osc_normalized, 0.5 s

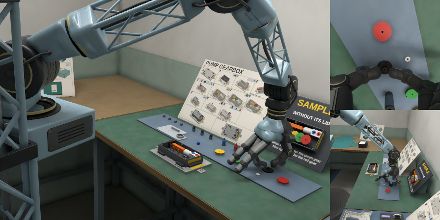R 671 -428 24, 0 0 -100, -75 66 -1, 14, tips 0 -20 158, 30 124 157, 0 17 160, -30 124 157. Camera -465 -759 579, 79 53 -32, 57 -82 5

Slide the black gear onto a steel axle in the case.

[-0.001, 0.006, -0.036, 0.000, 0.000, 0.000, 0.82, 0.000, 0.000, 0.000, 0.000, 0.000, 0.000, 0.000, 0.000, 0.000, 0.000, 0.000, 0.000]
